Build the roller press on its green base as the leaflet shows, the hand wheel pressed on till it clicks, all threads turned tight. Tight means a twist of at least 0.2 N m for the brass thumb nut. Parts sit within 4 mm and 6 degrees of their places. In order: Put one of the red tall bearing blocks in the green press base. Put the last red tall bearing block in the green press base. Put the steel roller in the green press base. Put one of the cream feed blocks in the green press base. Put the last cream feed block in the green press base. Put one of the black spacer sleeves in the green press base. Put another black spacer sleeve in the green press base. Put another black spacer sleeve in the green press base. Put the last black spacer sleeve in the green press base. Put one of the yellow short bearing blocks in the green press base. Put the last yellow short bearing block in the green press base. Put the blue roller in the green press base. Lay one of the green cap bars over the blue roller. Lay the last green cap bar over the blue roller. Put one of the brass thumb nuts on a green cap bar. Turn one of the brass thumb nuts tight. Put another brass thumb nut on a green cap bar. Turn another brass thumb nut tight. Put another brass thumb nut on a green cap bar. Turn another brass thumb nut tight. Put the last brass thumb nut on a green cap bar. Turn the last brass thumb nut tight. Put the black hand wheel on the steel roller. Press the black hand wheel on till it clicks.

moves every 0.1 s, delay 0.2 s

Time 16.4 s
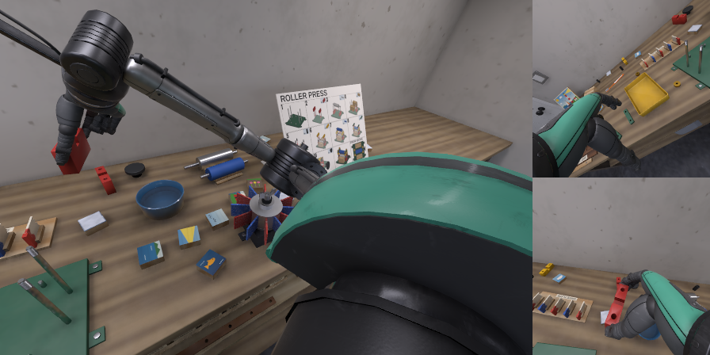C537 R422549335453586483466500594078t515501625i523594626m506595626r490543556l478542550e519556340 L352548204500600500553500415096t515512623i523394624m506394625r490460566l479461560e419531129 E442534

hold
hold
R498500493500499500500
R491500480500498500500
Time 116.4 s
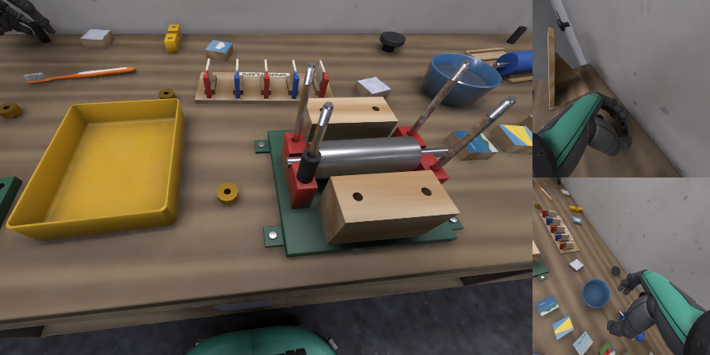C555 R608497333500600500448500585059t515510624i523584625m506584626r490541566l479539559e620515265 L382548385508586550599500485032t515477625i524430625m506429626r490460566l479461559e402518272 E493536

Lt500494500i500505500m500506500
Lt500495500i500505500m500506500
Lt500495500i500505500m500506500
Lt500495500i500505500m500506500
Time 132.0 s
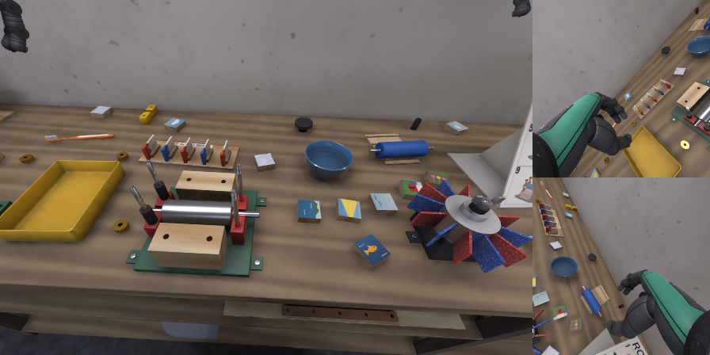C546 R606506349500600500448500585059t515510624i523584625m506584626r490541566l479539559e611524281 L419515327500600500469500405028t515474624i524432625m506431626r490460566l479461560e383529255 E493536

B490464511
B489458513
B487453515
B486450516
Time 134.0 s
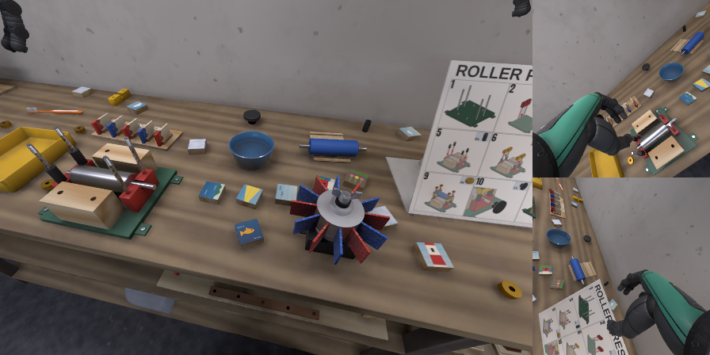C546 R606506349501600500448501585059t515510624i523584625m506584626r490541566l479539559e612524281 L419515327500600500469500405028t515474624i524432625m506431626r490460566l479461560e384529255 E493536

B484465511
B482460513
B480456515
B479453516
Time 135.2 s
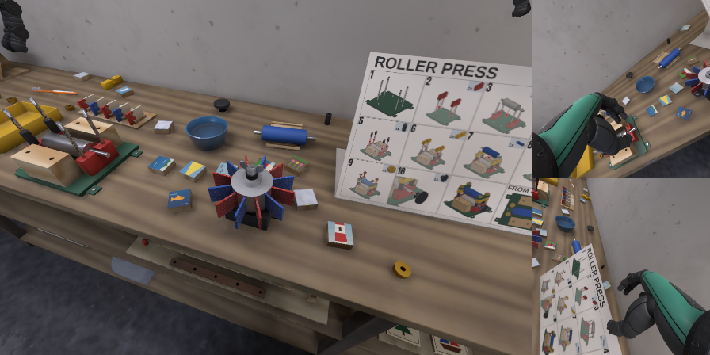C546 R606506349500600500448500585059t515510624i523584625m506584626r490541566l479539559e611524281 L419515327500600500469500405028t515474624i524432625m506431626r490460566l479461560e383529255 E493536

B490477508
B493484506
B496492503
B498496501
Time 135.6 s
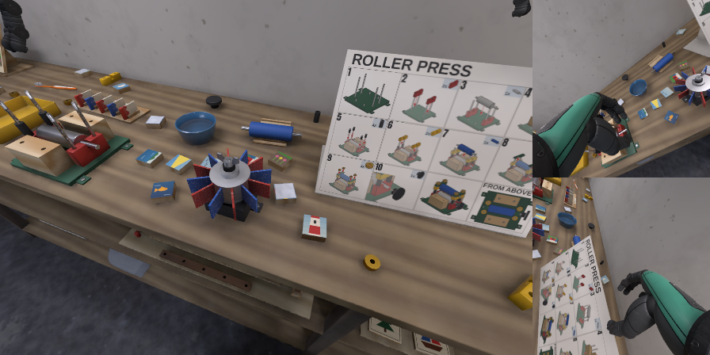C546 R606506349500600500448500585059t515510624i523584625m506584626r490541566l479539559e610524281 L419515327500600500469500405028t515474624i524432625m506431626r490460566l479461560e383529255 E493536

B496494502
B492487505
B487480507
B483473509
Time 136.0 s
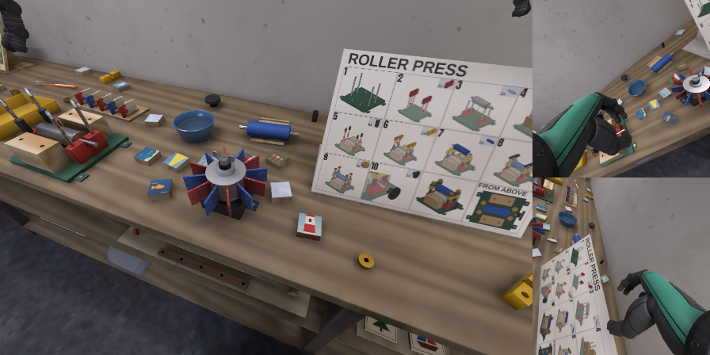C546 R606506349501600500448500585059t515510624i523584625m506584626r490541566l479539559e612524281 L419515327500600500469500405028t515474624i524432625m506431626r490460566l479461560e384529255 E493536

B479468511
B476463513
B474460515
B473457516
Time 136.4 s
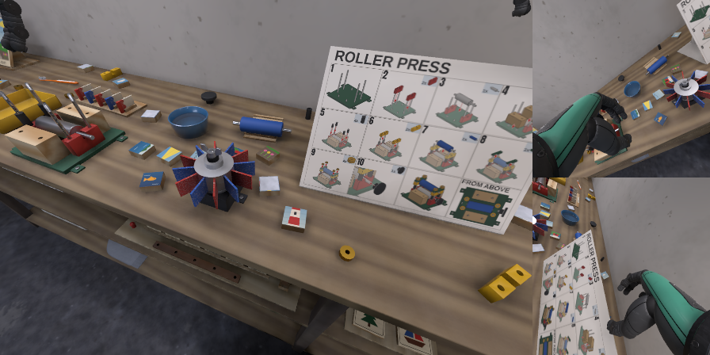C546 R606506349501600500448500585059t515510624i523584625m506584626r490541566l479539559e613524281 L419515327500600500469500405028t515474624i524432625m506431626r490460566l479461560e385529254 E493536

B472456516
B471454516
B471455516
B472456516
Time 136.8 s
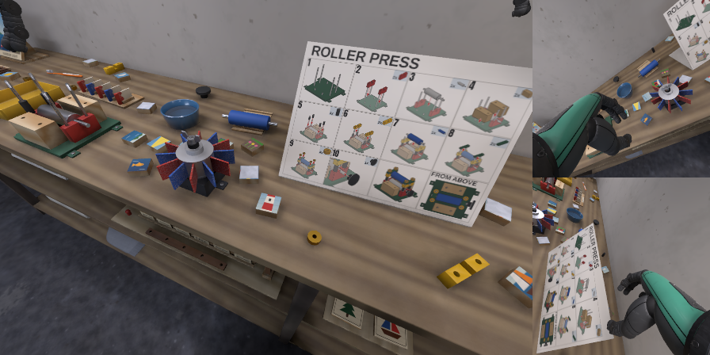C546 R606506349500600500448500585059t515510624i523584625m506584626r490541566l479539559e611524281 L419515327500600500469500405028t515474624i524432625m506431626r490460566l479461560e383529255 E493536

B474459515
B476462514
B479467512
B482472510
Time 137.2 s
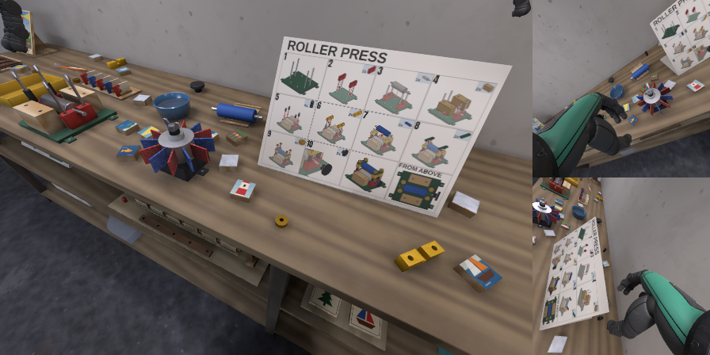C546 R606506349500600500448500585059t515510624i523584625m506584626r490541566l479539559e611524281 L419515327500600500469500405028t515474624i524432625m506431626r490460566l479461560e383529255 E493536

B486478508
B490484506
B494491503
hold
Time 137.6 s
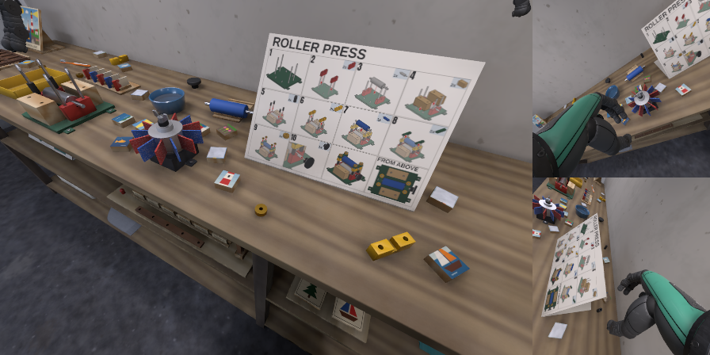C546 R606506349500600500448500585059t515510624i523584625m506584626r490541566l479539559e610524281 L419515327500600500469500405028t515474624i524432625m506431626r490460566l479461560e383529255 E493536

hold
hold
hold
hold
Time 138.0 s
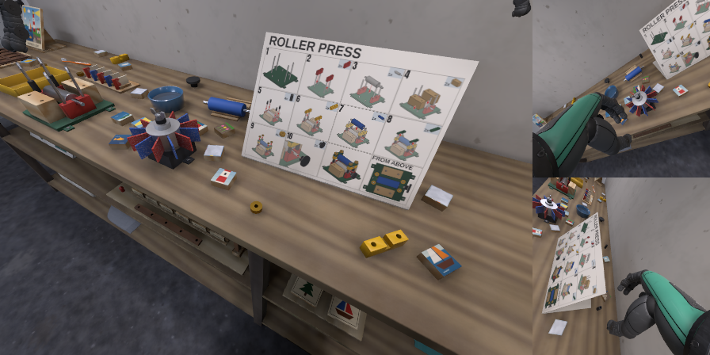C546 R606506349500600500448500585059t515510624i523584625m506584626r490541566l479539559e611524281 L419515327500600500469500405028t515474624i524432625m506431626r490460566l479461560e383529255 E493536

hold
hold
hold
R501508504500499500500t500503500i500498500m500498500e504502496
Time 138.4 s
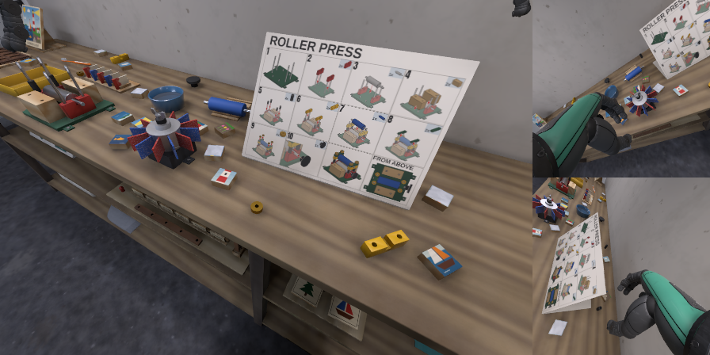C546 R606506349500600500448500585059t515510624i523584625m506584626r490541566l479539559e611524281 L419515327500600500469500405028t515474624i524432625m506431626r490460566l479461560e383529255 E493536

R502518509500498500500t500508500i500492500m500492500e507505493
R505532516500496500500t500512500i500488500m500488500e509509490
R506543522500494500500t500503500i500499500m500499499e507512492
R507550526500493500500t500511498i500496499m500496498r500500498l500500499
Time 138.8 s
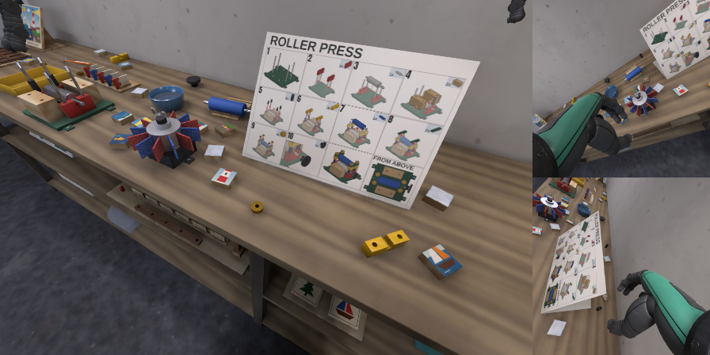C546 R606510351501600500447501585053t515513624i523581625m506581626r490541566l479539559e613524280 L419515327500600500469500405028t515474624i524432625m506431626r490460566l479461560e383529255 E493536

R507553527501493500500t500502500i500496500m500496500r500499500l500499500
R506554526501494501500t500503500i500495500m500496500r500500501
R505555523501495500500t500497501i500500501m500500501r500500501l500500501
R505556520500495500500t500509498i500496499m500497499r500500499l500501499
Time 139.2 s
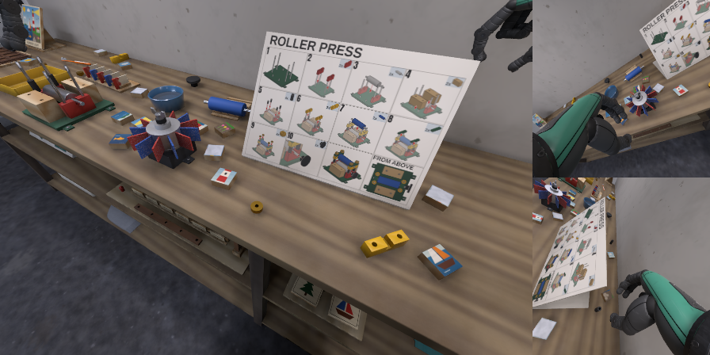C546 R609526359501600499440501580038t515522624i523575625m506575624r490541565l479539559e613530278 L419515327500600500469500405028t515474624i524432625m506431626r490460566l479461560e383529255 E493536

R504557518500495500500t500501500i500499500m500499500r500500501l500501500
R504555516501496500500t500506499i500496499m500497499r500500499
R503551514501497500500t500496501i500501501m500500501r500500501
R503539509500498500500
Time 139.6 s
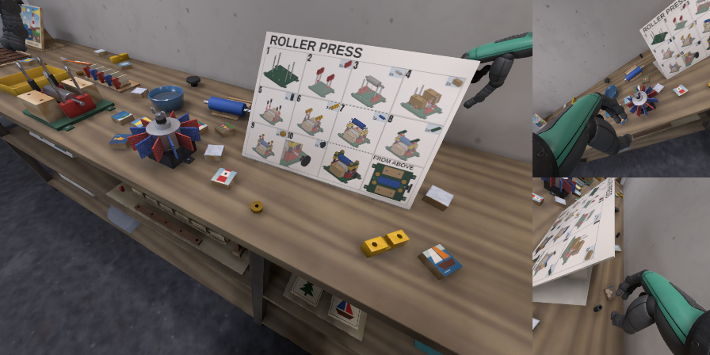C546 R611552370500600499433500574029t515526623i523570625m506571625r490540565l478539559e611537280 L419515327500600500469500405028t515474624i524432625m506431626r490460566l479461560e383529255 E493536

R501526506500498500500
R501512503
hold
hold
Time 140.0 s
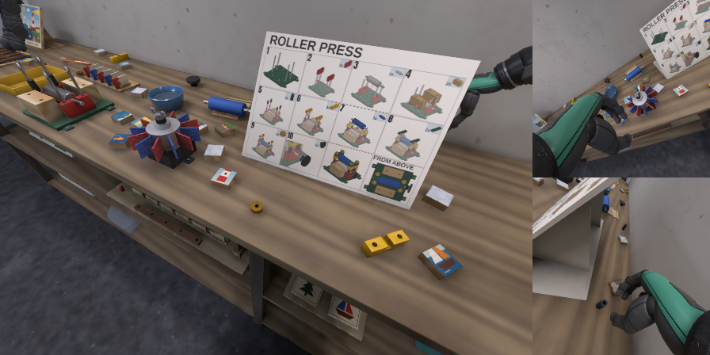C546 R612570374499600500430500572033t515523624i523571626m506571625r490540566l478540559e608542282 L419515327500600500469500405028t515474624i524432625m506431626r490460566l479461560e383528255 E493536

hold
hold
R495507498
R491515497500500499500
R491523497
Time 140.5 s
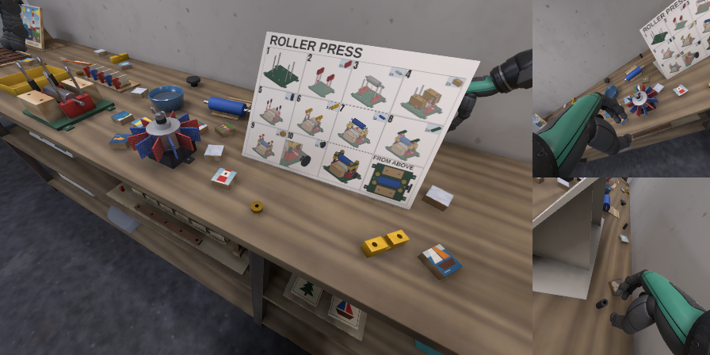C546 R612571374500600500430500572033t515523624i523571626m506571625r490540566l478540559e608542282 L419515327500600500469500405028t515474624i524432625m506431626r490460566l479461560e383529255 E493536

R493524497
R496523498
R498519499
R499511500
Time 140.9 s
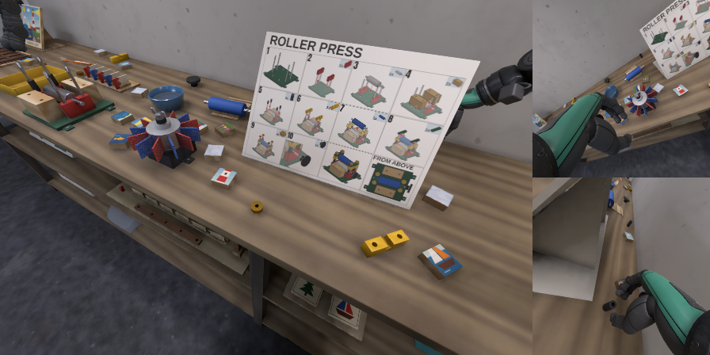C546 R609577373500600500430500572033t515523624i523571626m506571625r490540566l478540559e610547279 L419515327500600500469500405028t515474624i524432625m506431626r490460566l479461560e383529255 E493536

R500504500
hold
hold
R500500500t500503501i500496500m500497500 L491503498
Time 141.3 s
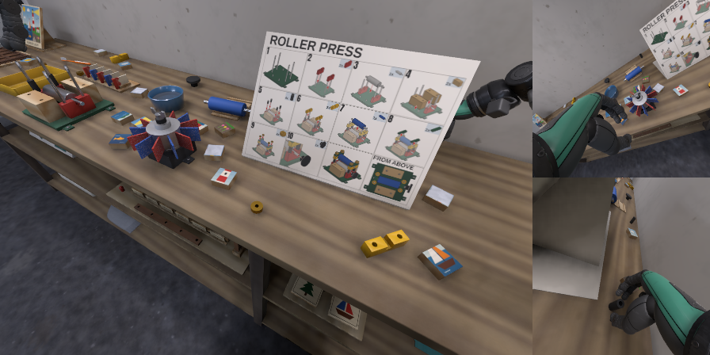C546 R608584373500600500430500572033t515523624i523571626m506571625r490540566l478540559e610549278 L419515327500600500469500405028t515474624i524432625m506431626r490460566l479461560e383529255 E493536

Rt500505501i500493500m500495500 L480508497
R499500500t500505500i500493500m500495500 L466513495
Rt500507500i500493500m500495500 L455518493
Rt500506500i500493500m500495500 L447521492
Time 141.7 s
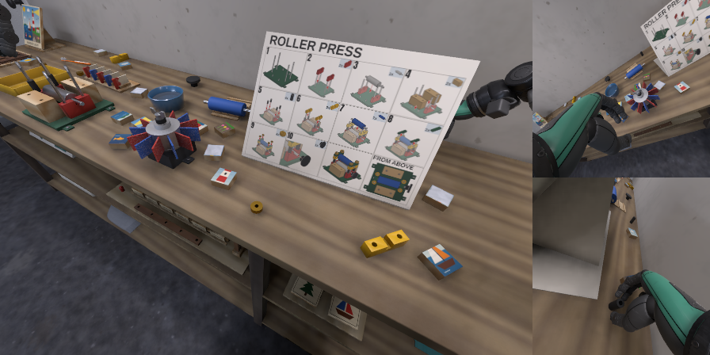C546 R608584373500600500430500572026t515526625i523566626m506567626r490540566l478540559e610549278 L414517326500600500469500405028t515474624i524432625m506431626r490460566l479461560e382529253 E493536

Rt500505500i500493500m500495500 L445522492
Rt500506499i500493499m500494499 L447521492500501500500
Rt500506499i500492499m500494499 L451519493
Rt500503499i500497499m500499500 L463514495e496496482
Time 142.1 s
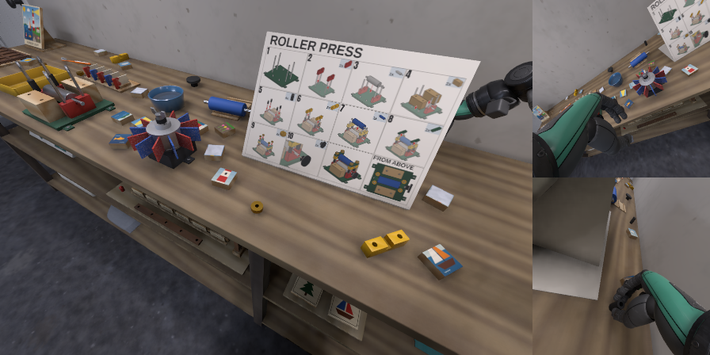C546 R608584373500600500430500572013t515532625i524558626m506561626r490540566l478540559e610549278 L393525323500600500469500405028t515474624i524432625m506431626r490460566l479461560e377532240 E493536

Rt500507498i499497499m500499499r500500499 L475510496
Rt501512496i498496498m500497498r500500497l501500498 L488505498
R501499500t502514496i498494498m500495498
R500489500t502512496i499493497r500500497l501500497
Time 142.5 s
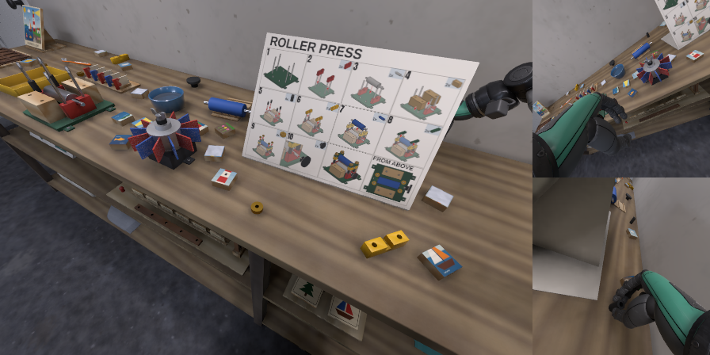C546 R608585373500600500430500572010t515533625i524556626m506560625r490540566l478540559e610549278 L379531321500600500468500405028t515474624i524432625m506431626r490460566l479461560e375531232 E493536

R500478500m500494497r500500497
R499465499r500500497l500500498 L500499499
R497457497r500500497l500500498
R494446496
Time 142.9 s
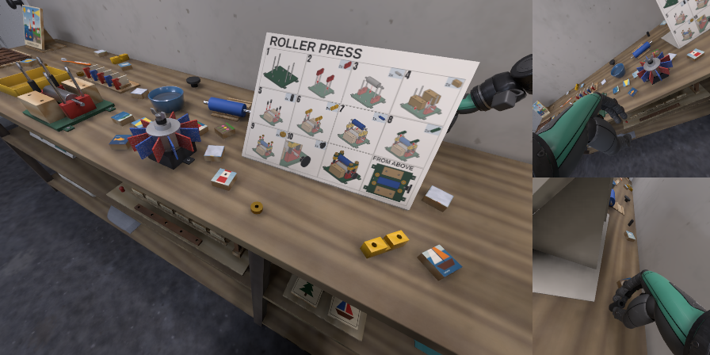C546 R608579373500600500430500572009t515534624i525556625m506560625r490540562l479540556e610548279 L378531321500600500468500405028t515474624i524432625m506431626r490460566l479461560e375531232 E493536

R492439496i498494498r500501497l500501498
R491435496
R491435495t502512497r500501498l500501498
R492435495
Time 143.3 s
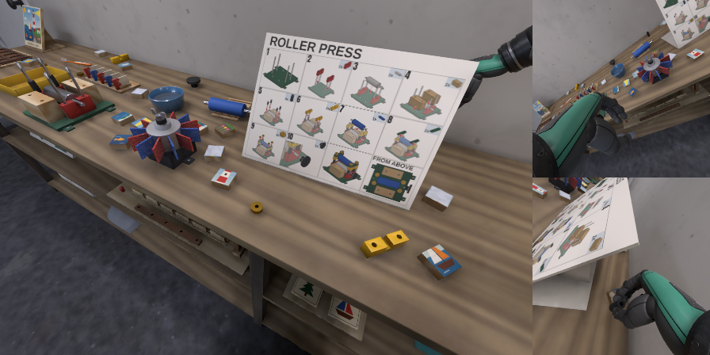C546 R606556372500600500430500572009t515534624i524556626m506559625r490540559l479540554e609541281 L378531321500600500468500405028t515474624i524432625m506431626r490460566l479461560e375531232 E493536

R491434495500499501500r500501498l500501498
R488435494
R484438491
R474445485t502512496m499495498r499502499
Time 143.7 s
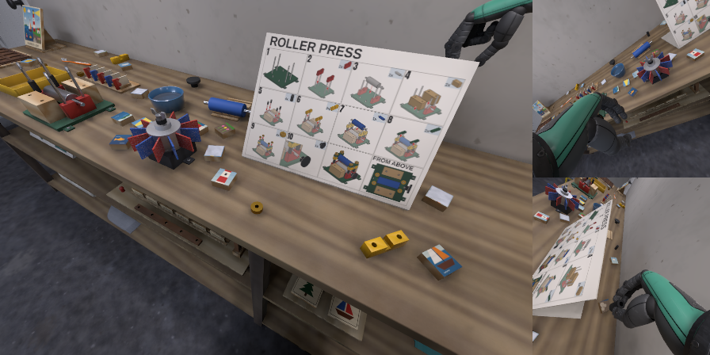C546 R602529370500600500430500571009t515534624i524556626m506559625r490541557l478542552e605528287 L378531321500600500468500405028t515474624i524432625m506431626r490460566l479461560e375531232 E493536

R463455479500499499500e497488500
R453470474e506502496
R447484470500499500500e515507490
R443496469500498501500e518508487
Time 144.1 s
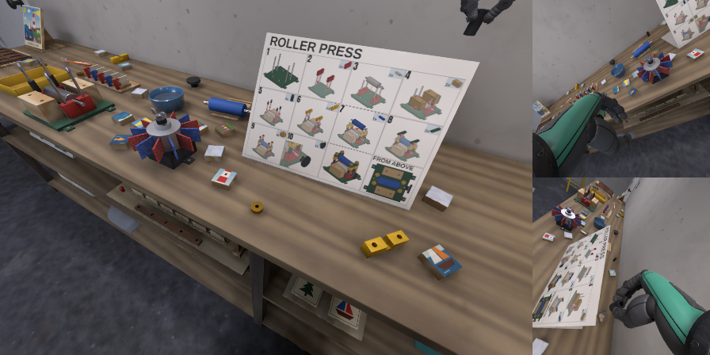C546 R592510365500600501429500571009t515534624i524556626m506559625r490543556l478542551e601517290 L378531321500600500468500405028t515474624i524432625m506431626r490460566l479461560e375531232 E493536

R441503468499498501500e514509489
R442512469499498501500
R444520470
R448530473500498501500
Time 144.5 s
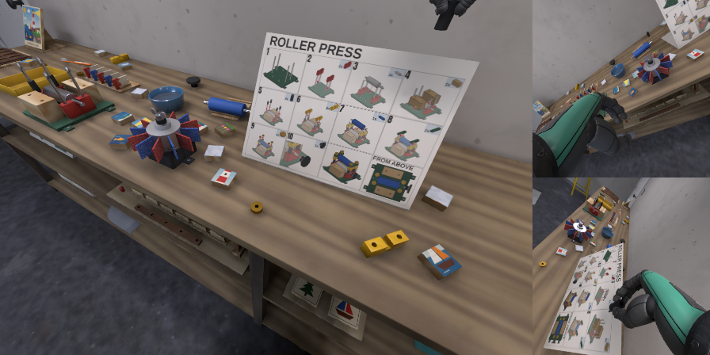C546 R567506351501600501428500569008t515534624i524556626m505559625r490543556l478542551e606520285 L378531321500600500468500405028t515474624i524432625m506431626r490460566l479461560e375531232 E493536

R452537474
R457543477
R462543479499499501500
R471535484t502511497i498492497
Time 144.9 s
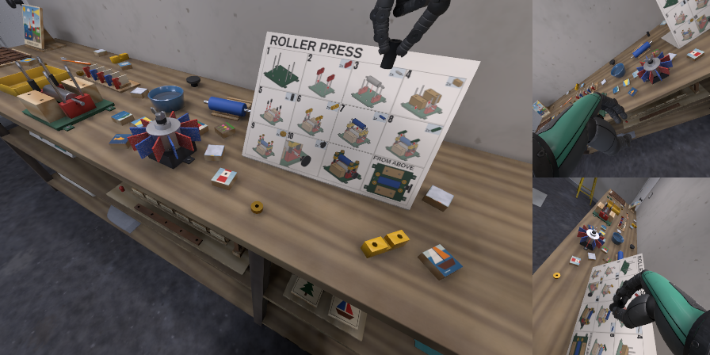C546 R546519339501600501426500568008t515534624i524556626m505559625r490543556l478542551e609528284 L378531321500600500468500405028t515474624i524432625m506431626r490460566l479461560e375531232 E493536

R481523489
R491512495
R497504498
hold
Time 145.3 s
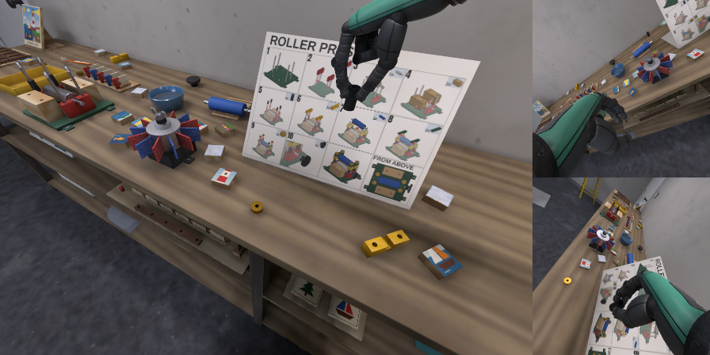C546 R535531333501600501426500567009t515534624i524556626m505559625r490543556l478542551e610534282 L378531321500600500468500405028t515474624i524432625m506431626r490460566l479461560e375531232 E493536

hold
B502502499
B506510495
B513521489
B521532483
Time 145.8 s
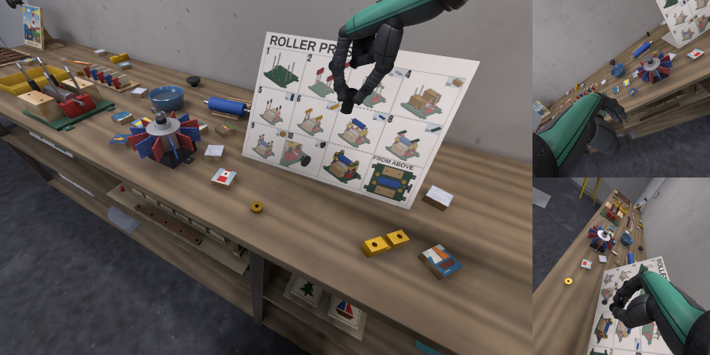C546 R535532333500600501426500567009t515534624i524556626m505559625r490543556l478542551e610534282 L378531321500600500468500405028t515474624i524432625m506431626r490460566l479461560e375531232 E493536

B528540478
B533547475
B536552472
B538555470
